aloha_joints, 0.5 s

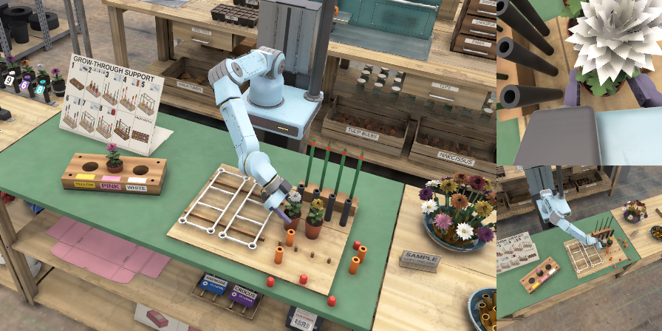R joints 6 70 45 76 20 31 -107, 672 346 72, 10 83 -56, 99 -12 -1, 57. Torso joints 519. Base. Camera 1698 563 1064, -73 -28 -63, -40 92 5
[0.100, 1.226, 0.791, 1.329, 0.341, 0.543, -1.875, 0.79, 0.519, 0.000, 0.000, 0.000]

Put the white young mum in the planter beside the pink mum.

[0.099, 1.183, 0.788, 1.336, 0.338, 0.565, -1.849, 0.75, 0.519, 0.000, 0.000, 0.000]
